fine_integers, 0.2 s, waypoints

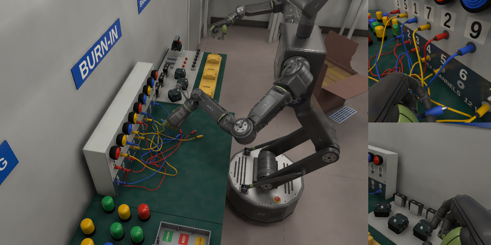R 440 -329 237, 13 55 -82, 92 24 31, 10, tips 18 29 106, 18 65 108, 7 43 74, -10 41 66, -21 39 59. L 595 294 70, 57 -16 -80, -29 -96 -1, 1, tips 18 -35 106, 20 -56 108, 7 -45 63, -10 -42 56, -22 -42 51. Base. Camera 283 1298 1030, 15 -72 -67, -98 -21 1
44011,-32922,23745,-16166,-22886,-8083,973,1775,2910,10605,1753,6451,10772,657,4315,7411,-968,4060,6611,-2130,3948,5934,59462,29444,7016,28808,-4275,9509,50,1774,-3509,10616,2001,-5634,10845,662,-4484,6253,-1033,-4225,5588,-2190,-4195,5056,0,0,0

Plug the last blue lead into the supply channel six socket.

44007,-32910,23753,-16168,-22887,-8081,989,1772,2921,10604,1734,6463,10766,657,4338,7397,-974,3988,6690,-2071,3946,5869,60440,30405,7162,29158,-2201,10533,0,1876,-4241,10275,2059,-4808,10412,663,-4434,6288,-1056,-4230,5593,-2120,-4111,5113,-1,18,1
